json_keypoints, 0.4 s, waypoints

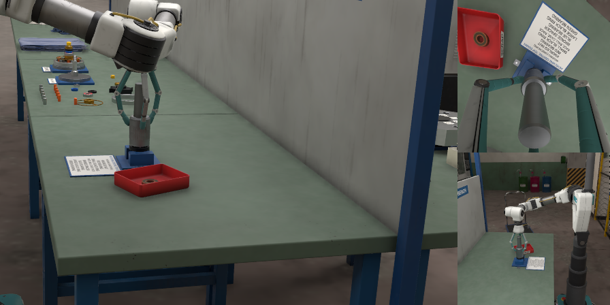R 459 -8 119, 0 0 -100, 4 100 0, 49, tips 0 -30 198, 27 16 199, -26 15 199. Base. Camera -57 -1966 610, 36 89 -27, 93 -36 5
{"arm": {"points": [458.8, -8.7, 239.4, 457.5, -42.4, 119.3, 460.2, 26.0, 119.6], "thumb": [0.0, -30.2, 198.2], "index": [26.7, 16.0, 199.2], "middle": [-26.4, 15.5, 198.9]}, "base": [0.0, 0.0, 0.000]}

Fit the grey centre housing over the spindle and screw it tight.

{"arm": {"points": [459.3, -7.9, 240.4, 469.0, -44.1, 120.5, 448.8, 27.4, 120.4], "thumb": [0.0, -33.0, 198.4], "index": [30.0, 18.1, 199.5], "middle": [-28.8, 16.9, 198.3]}}
